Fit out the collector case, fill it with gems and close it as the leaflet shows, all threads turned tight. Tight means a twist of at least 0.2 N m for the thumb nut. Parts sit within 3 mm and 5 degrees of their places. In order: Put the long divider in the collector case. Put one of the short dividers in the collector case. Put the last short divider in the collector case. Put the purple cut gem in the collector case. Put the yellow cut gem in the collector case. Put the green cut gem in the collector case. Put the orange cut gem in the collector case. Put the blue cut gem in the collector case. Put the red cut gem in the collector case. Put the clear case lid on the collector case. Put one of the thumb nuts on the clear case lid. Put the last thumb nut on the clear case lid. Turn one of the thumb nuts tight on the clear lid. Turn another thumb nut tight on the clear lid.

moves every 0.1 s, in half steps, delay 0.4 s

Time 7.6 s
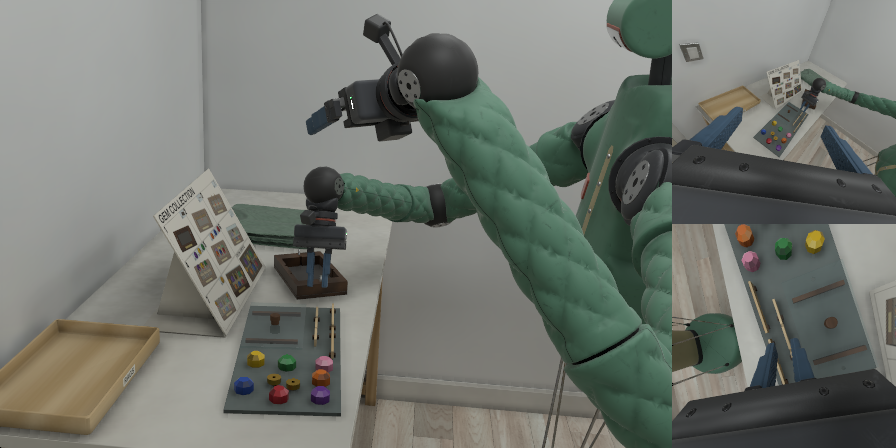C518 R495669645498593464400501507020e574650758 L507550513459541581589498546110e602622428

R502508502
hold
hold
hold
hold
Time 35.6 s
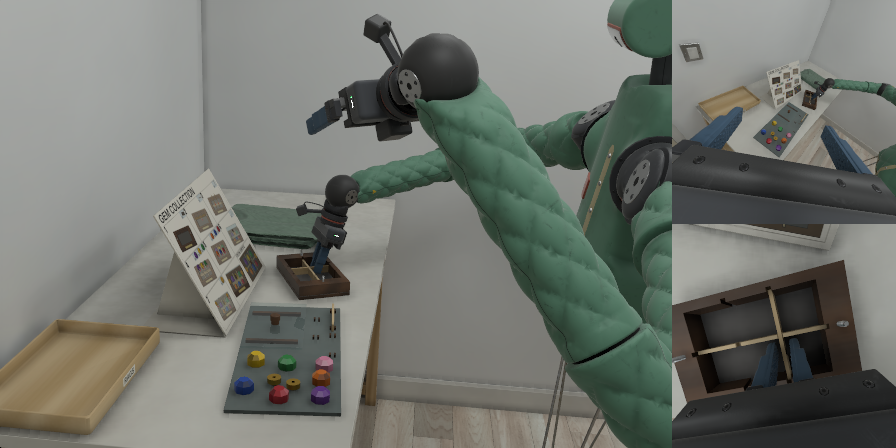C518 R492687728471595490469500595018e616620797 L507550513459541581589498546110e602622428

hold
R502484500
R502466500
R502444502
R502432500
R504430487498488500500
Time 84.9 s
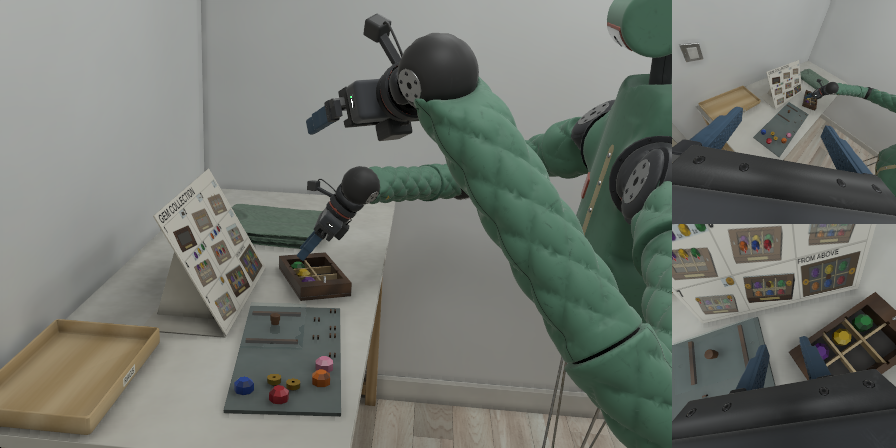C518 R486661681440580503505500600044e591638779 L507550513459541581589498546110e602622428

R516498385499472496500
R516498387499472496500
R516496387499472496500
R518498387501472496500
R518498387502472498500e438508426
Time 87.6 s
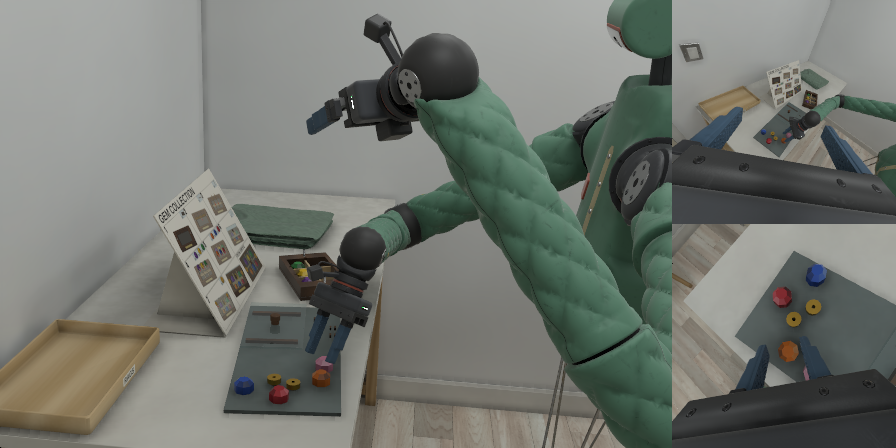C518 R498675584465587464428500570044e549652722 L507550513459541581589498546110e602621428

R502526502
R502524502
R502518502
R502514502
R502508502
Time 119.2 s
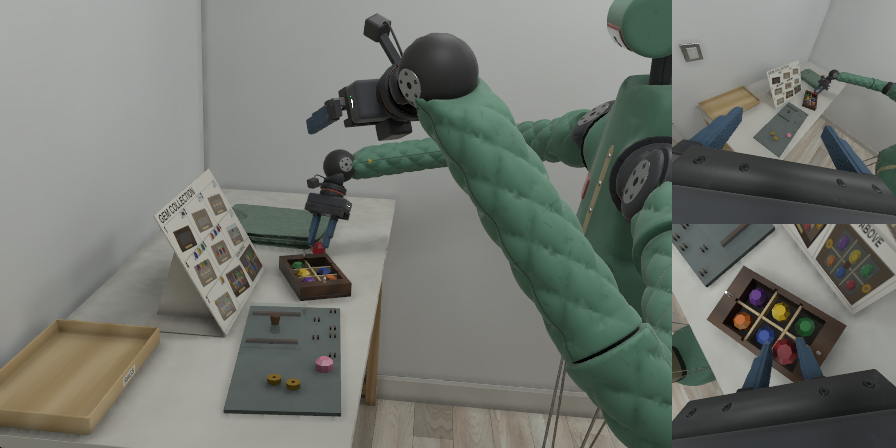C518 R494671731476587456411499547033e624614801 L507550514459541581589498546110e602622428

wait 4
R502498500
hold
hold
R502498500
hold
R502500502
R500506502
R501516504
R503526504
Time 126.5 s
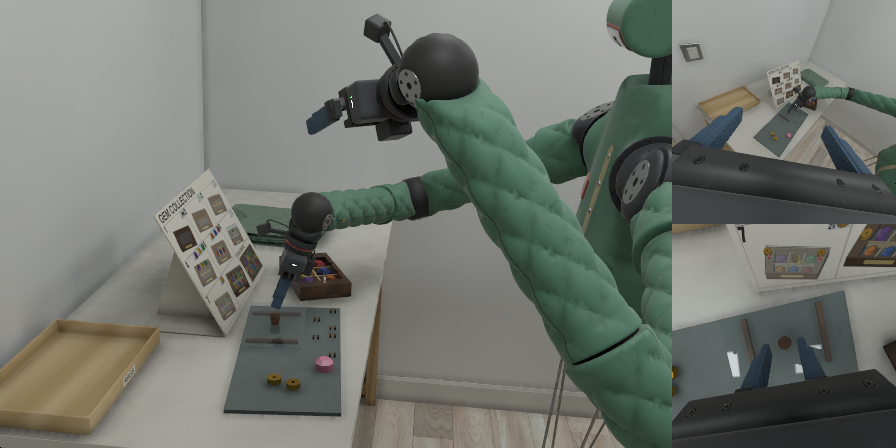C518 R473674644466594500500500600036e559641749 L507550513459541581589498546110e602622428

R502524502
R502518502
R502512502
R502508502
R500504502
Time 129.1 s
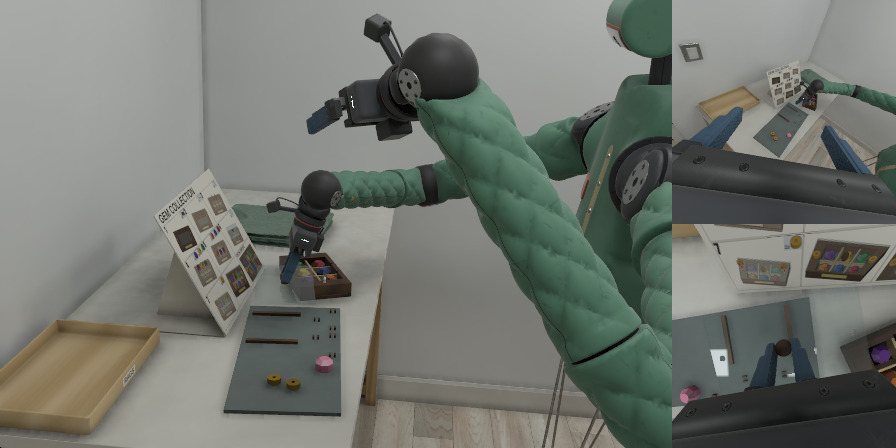C518 R478666663466594497492500600021e568636762 L507550514459541581589498546110e602622428

R528498613500488500500e578466559
R530500608500488500500
R528500609500488500500
R525502595500490500500
R521508584500492500500
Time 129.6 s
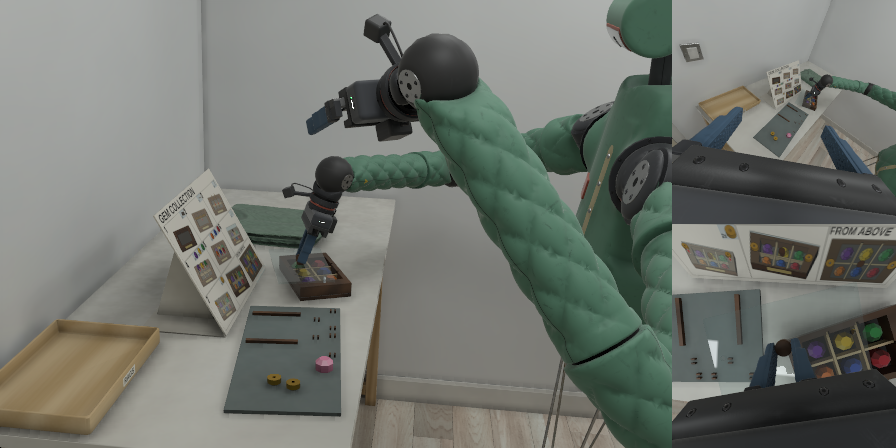C518 R485665691467594493481500598021e589627783 L507550513459541581589498546110e602622428

R516518554500494500500
R511524537500496500500
R507524517
R503516506
R502508500
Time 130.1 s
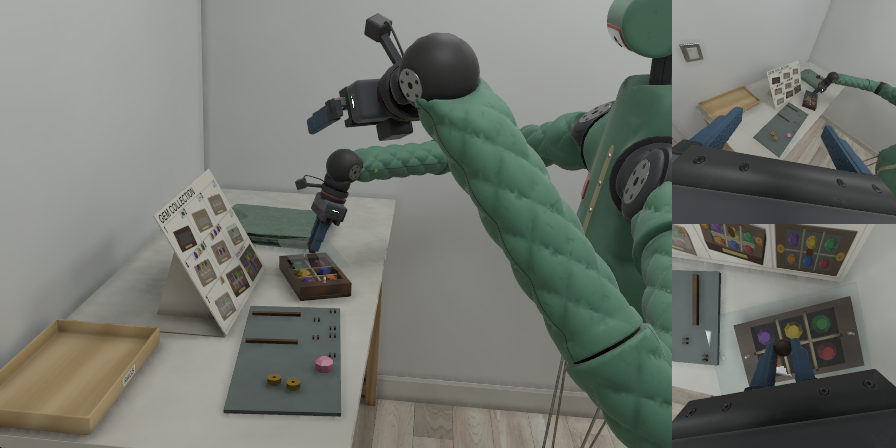C518 R491667715467594490472500596021e609619795 L507550513459541581589498546110e602622428

hold
hold
hold
hold
hold
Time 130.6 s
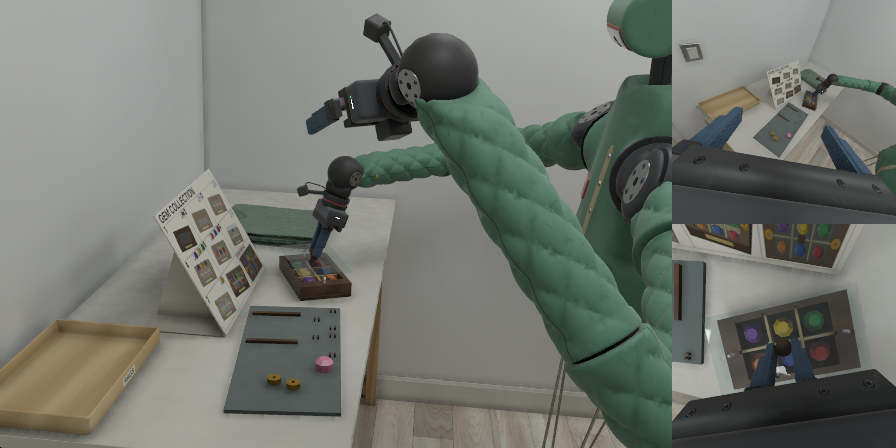C518 R492672718468594490471500596021e613619796 L507550513459541581589498546110e602622428

R502498500
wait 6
R502502502500498502500
R503506504502498502500
R503508504
R502506502
R502506502
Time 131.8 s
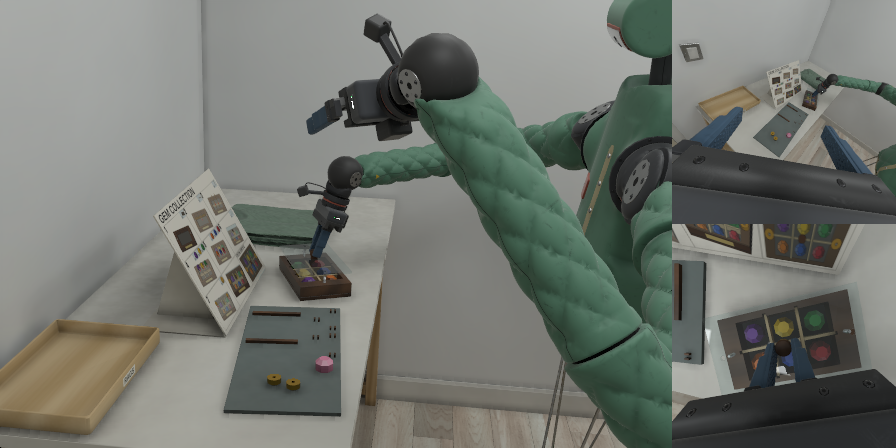C518 R492672718467594490470500595021e613619796 L507550513459541581589498546110e602622428

R502506502
R502508502
R502510502
R502510502
R502508502
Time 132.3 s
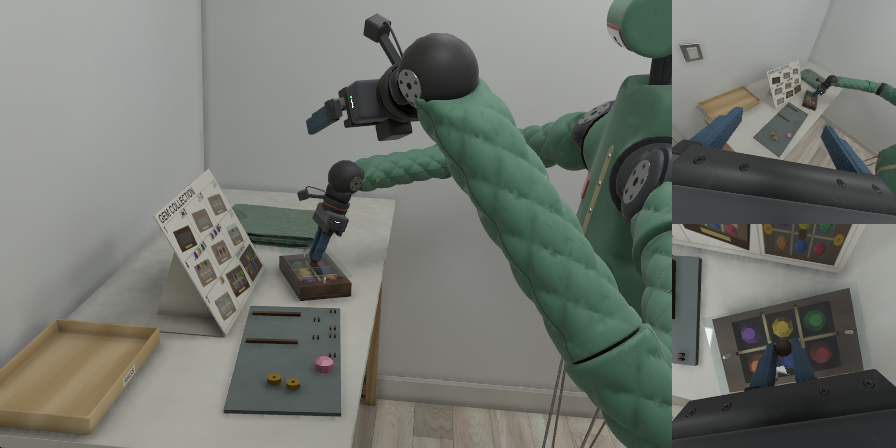C518 R492675718467594491470499595021e614620796 L507550513459541581589498546110e602622428

R502506502
R502504502
hold
hold
R502500502500500500515
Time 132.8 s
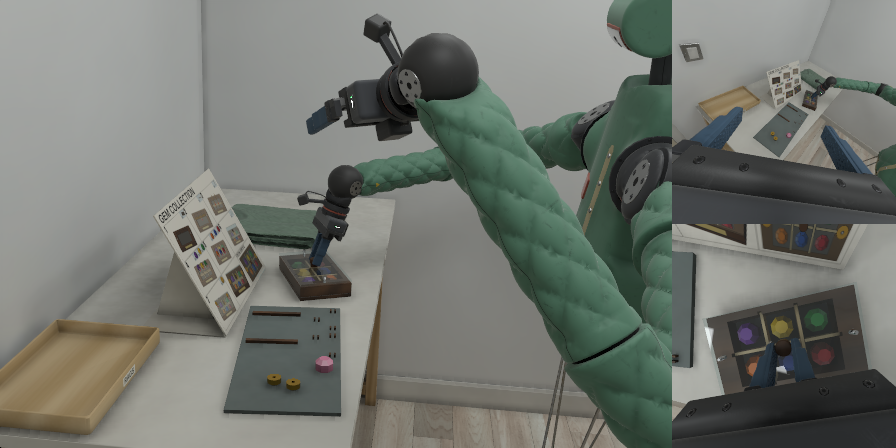C518 R492678718467594491470499595021e614621796 L507550513459541581589498546110e602622428

hold
hold
hold
hold
hold
R502488500500498500500
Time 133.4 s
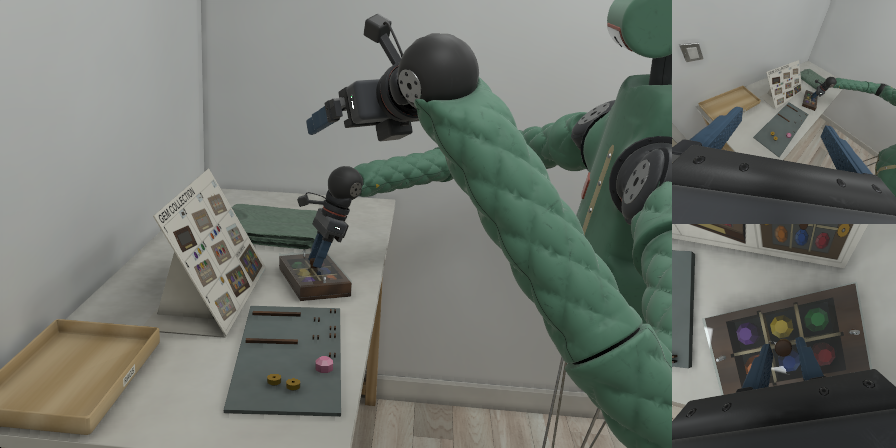C518 R492679718467594490470499595036e614621796 L507550513459541581589498546110e602622428

R501474496500494500500
R499458486500488498500
R499446472501480496500
R496442444503474495500e446492483
R496448419503470495500e430502472
R492460400503466493500e413512459
R491472392503464493500e408520449
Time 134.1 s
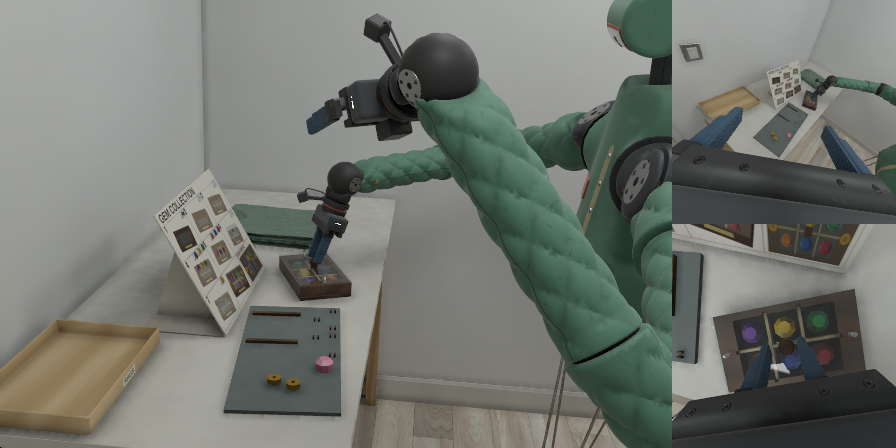C518 R492673716469594488464500593036e611620795 L507550513459541581589498546110e602622428

R492482388505464493500
R492492388505464495503
R492496388505464495500
R492496390505464495500
R493496392505464495500
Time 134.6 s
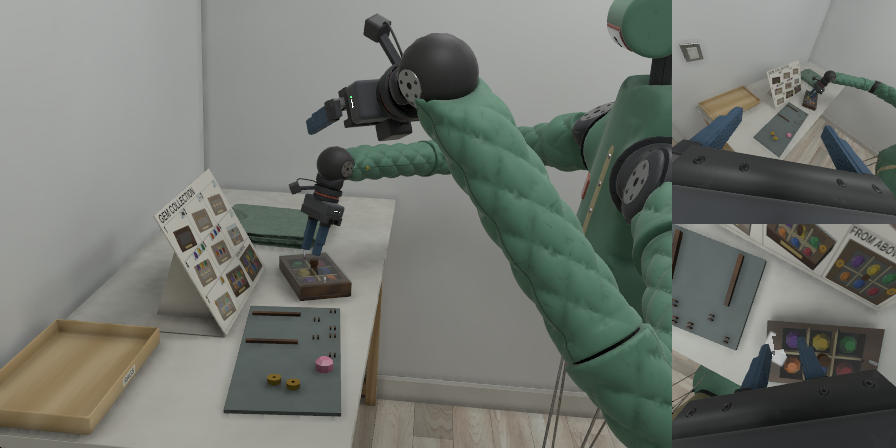C518 R489663693478596484439499579036e591622786 L507550513459541581589498546110e602622428

R490498390505464495500
R491498392506464497500
R491498392506464497500
R491496392506464497500
R492496390506464497500
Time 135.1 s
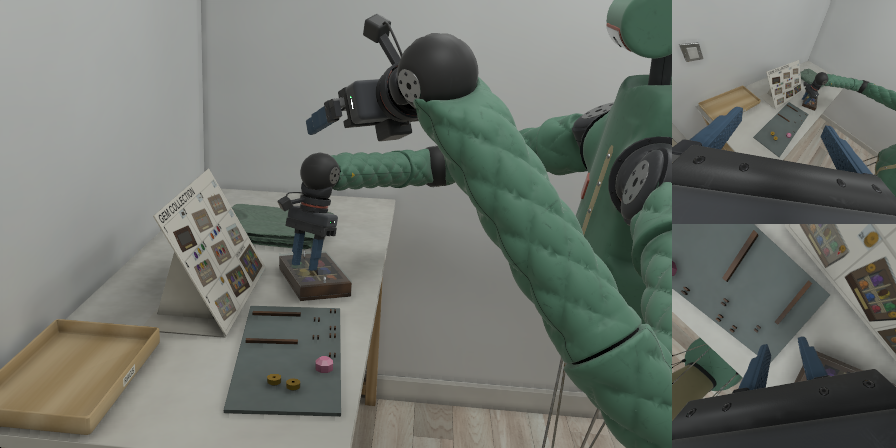C518 R487662663488598483417499555039e569626768 L507550513459541581589498546110e602622428

R490496390508464499500
R491498392508466499500
R491498392506466499500
R491498394506466501500
R489500392506464501500
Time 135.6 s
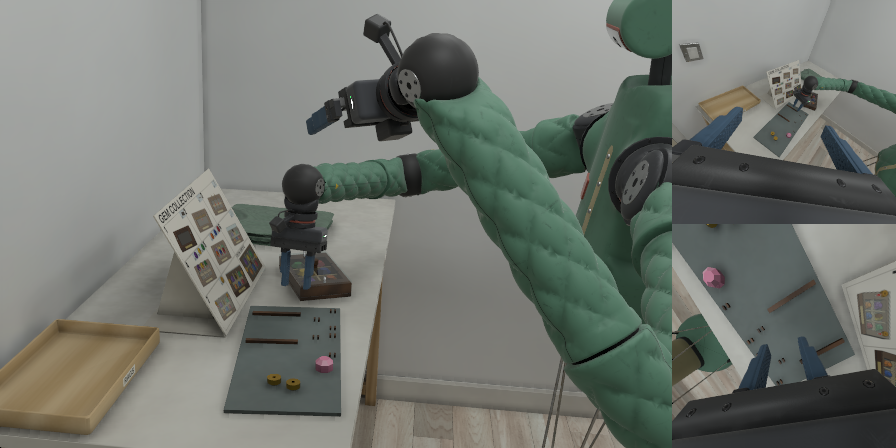C518 R483662634497599487403500525039e549626746 L507550513459541581589498546110e602622428

R489502392506464501500
R490510396506466501500
R491518402507466503500
R491530416507470503500
R495538438505474503500
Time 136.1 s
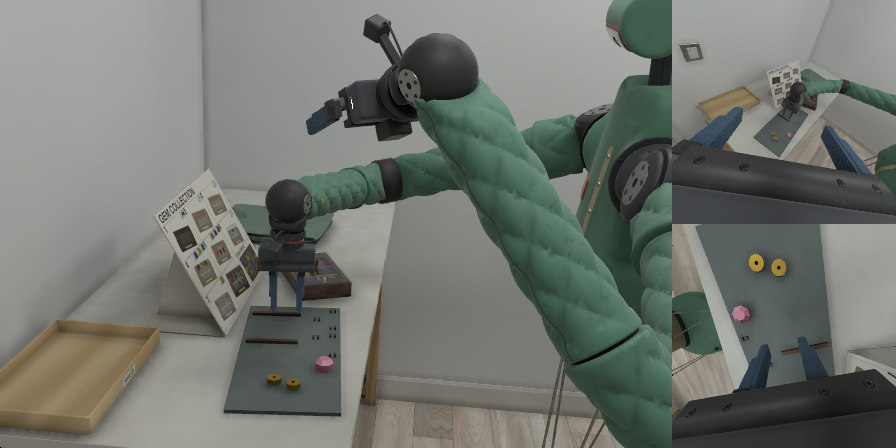C518 R480663609500600492400500497039e536624725 L507550513459541581589498546110e602621428

R498542466502482502500
R499540486500488502500
R502534498500494502500
R502520500
R502508500
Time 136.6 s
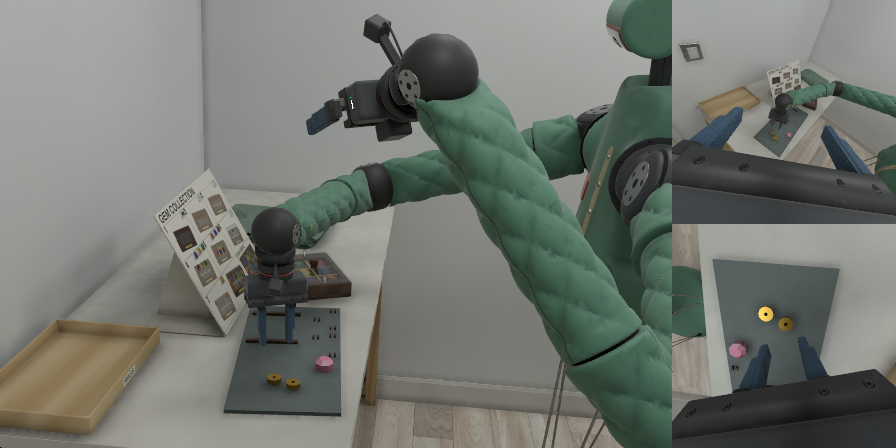C518 R477670585501600499405501469039e528622702 L507550513459541581589498546110e602621428

hold
hold
hold
hold
hold
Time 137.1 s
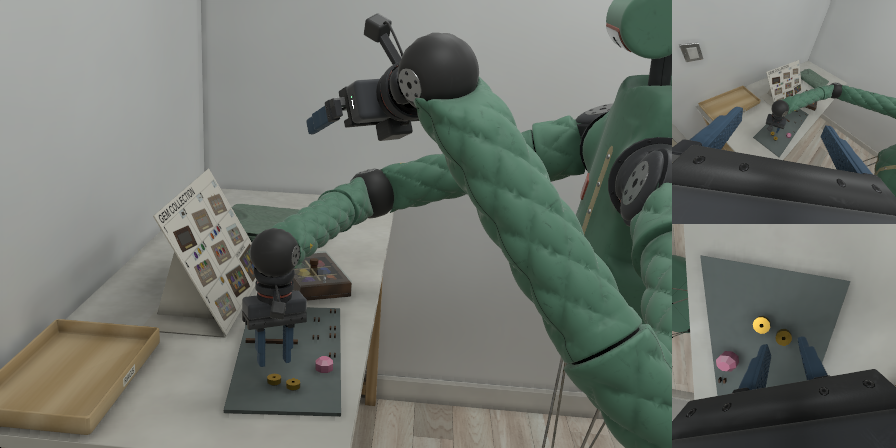C518 R477678583500600500407500463039e528625699 L507550513459541581589498546110e602621428

R503496504
hold
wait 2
R502496502
hold
hold
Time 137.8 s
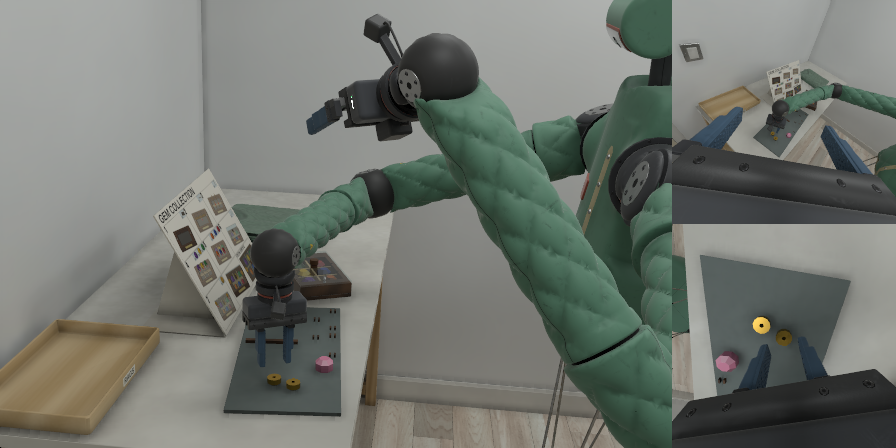C518 R477678583500600500407500463039e528625699 L507550513459541581589498546110e602621428

R502502502
R503510504
R503520504
R503526504
R502528502
R502524502
R502518502
R502512502
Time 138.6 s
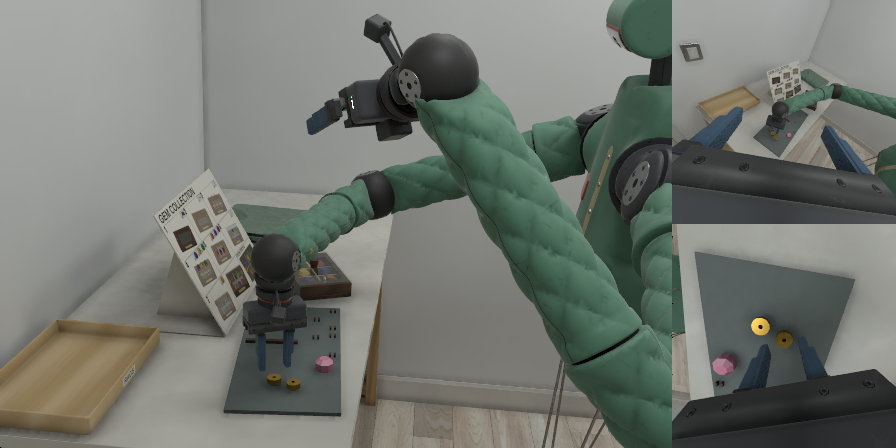C518 R477681583500600500407500463039e528626699 L507550513459541581589498546110e602621428

R502508502
R502504502
hold
hold
R502496502500500500478
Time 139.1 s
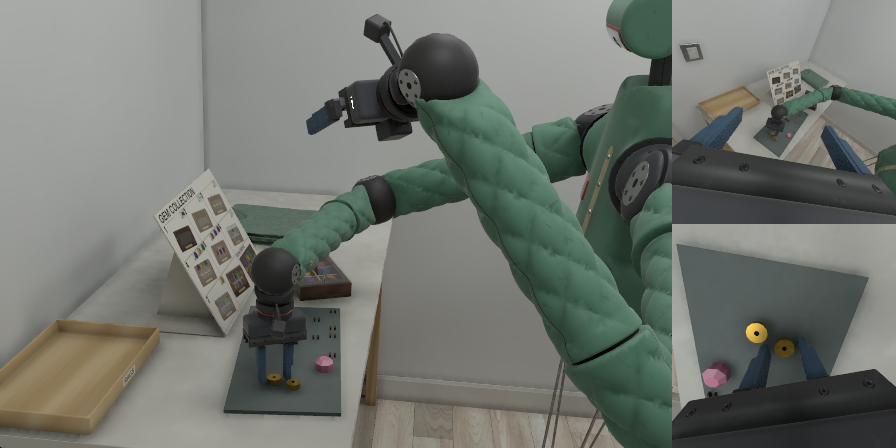C518 R477687583500600500407500463039e529628699 L507550513459541581589498546110e602621428

hold
hold
hold
hold
hold
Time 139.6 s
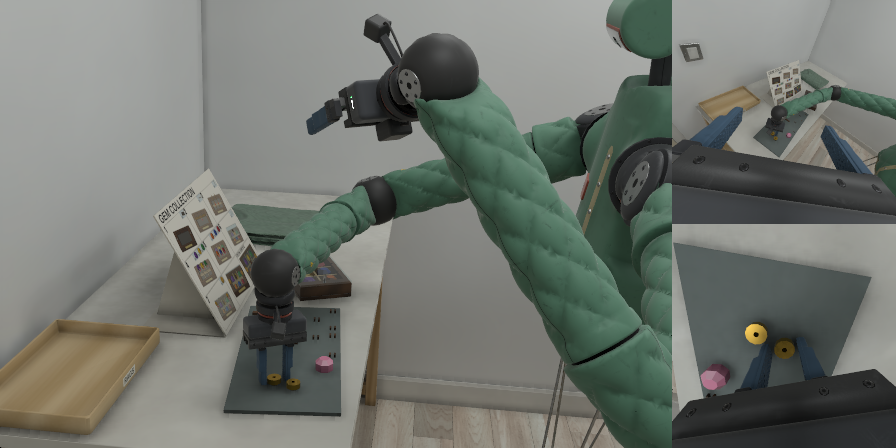C518 R477687583500600500407500463024e529629699 L507550513459541581589498546110e602621428

R502482502500500500490
R502464502
R500442502e492482489
R503430506e491478494
R506422521500498500500e491470508
R510426543500494500500e497470531
R516440576500494500500e509478559
